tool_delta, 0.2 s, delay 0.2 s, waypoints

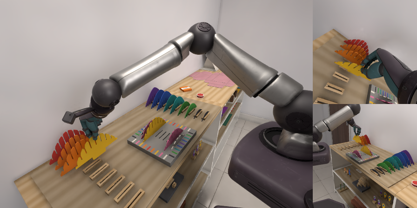R -251 367 446, -5 100 3, -79 -6 61, 0, tips 15 40 124, 23 52 125, 6 53 125, -10 42 56, -22 42 51. Base. Camera 524, -2 48 88, 100 5 0

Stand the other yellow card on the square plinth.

R408447467500499499500t502515494i498492497m499494497r500502499l500500501 B499500500
